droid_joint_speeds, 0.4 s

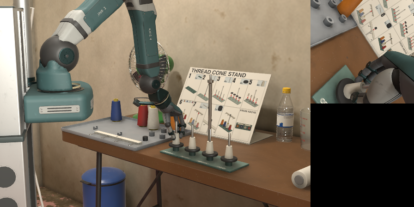R joints -25 40 133 -32 -19, 460 192 806, 13 -16 -98, 76 65 0, 15, tips 15 32 124, 23 64 125, 6 61 125. Torso joints 643. Base. Camera 114 -1384 1233, 17 97 -19, 99 -17 0

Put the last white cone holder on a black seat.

[0.00, 0.00, 0.00, 0.00, 0.00, 0.82, -0.001, -0.028, 0.007, 0.002, 0.016, 0.003, 0.000, 0.015, 0.004, 0.000, 0.000, 0.000, 0.000]
